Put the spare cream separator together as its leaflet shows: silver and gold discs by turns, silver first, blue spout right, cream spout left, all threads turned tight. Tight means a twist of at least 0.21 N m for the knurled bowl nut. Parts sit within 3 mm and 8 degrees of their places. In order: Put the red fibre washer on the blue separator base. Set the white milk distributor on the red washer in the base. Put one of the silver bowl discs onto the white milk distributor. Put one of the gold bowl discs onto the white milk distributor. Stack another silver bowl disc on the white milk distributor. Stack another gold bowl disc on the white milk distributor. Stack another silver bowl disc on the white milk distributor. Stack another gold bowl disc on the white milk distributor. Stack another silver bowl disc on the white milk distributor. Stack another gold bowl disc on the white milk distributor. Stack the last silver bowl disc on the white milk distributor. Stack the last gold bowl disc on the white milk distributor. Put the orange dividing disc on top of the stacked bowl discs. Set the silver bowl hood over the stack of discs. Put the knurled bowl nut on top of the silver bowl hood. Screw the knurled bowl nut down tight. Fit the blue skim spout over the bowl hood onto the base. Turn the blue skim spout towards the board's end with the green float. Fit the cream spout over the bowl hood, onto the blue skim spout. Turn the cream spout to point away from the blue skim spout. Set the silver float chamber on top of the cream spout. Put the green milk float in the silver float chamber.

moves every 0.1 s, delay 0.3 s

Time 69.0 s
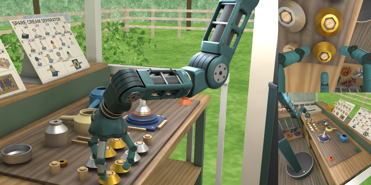C515 R482610463500600500573500431070t500457652i537522653m462522653e548549489

hold
R500501500
hold
hold
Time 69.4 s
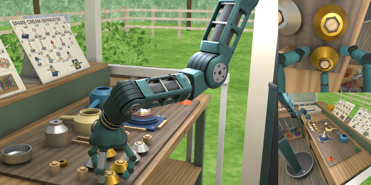C515 R482616463500600500573500431070t500457652i537522653m462522653e548549489

Rt500505500i496497500m504497500
hold
R500501500t500505500
Rt500505500i495497500m505497500
R500500500t500505500m505497500
Rt500505500i495497500
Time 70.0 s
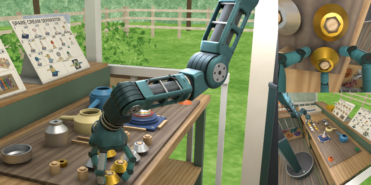C515 R482616463500600500573500431064t500461652i535520653m465520653e548549489

Rt500501500i498499500m502499500
Ri497498499m502499499
Ri498499499
hold
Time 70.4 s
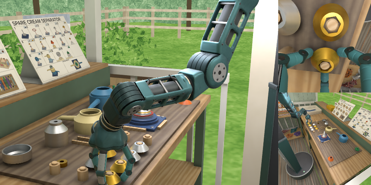C515 R482617463500600500573500431055t500465653i532518653m468518653e548549489

R500493500t500503499i498499499m503498499
R500481500
R502471506500501500500i498499500
R504465516500503500500
